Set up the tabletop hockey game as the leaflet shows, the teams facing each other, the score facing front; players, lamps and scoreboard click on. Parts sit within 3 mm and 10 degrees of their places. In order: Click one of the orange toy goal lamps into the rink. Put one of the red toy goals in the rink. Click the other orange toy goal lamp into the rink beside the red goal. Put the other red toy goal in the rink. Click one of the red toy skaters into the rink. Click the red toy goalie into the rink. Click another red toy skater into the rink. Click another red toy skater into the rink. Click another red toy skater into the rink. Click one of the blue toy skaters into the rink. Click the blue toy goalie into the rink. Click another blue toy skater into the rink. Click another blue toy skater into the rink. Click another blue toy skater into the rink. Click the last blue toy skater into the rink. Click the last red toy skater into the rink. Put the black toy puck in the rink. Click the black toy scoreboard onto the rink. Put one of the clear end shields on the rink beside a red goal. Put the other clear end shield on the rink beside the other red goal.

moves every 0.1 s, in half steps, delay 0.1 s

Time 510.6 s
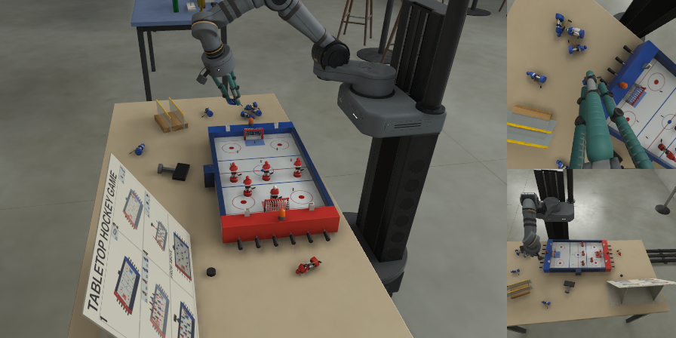C533 R486653593528593525596473495029e519563587

R506476468468512514500
R506478465468512514500
R507480462470514513500
R505482461470516513500
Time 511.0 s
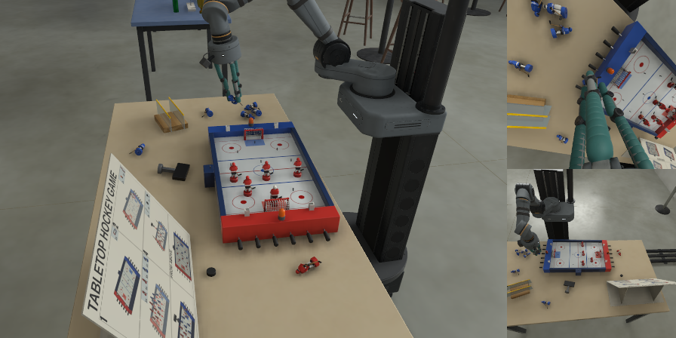C533 R487648585518598501598482492029e529556595

R505484461470518513500
R505486461472522513500
R505488461475524514500
R507490460477524512500
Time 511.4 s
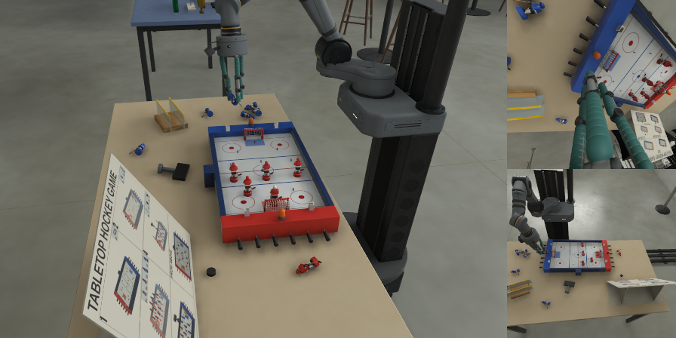C533 R488645576505597478598491482029e538551601

R507490460478526511500
R505492461480528513500
R507494460481528512500
R508496461482528513500
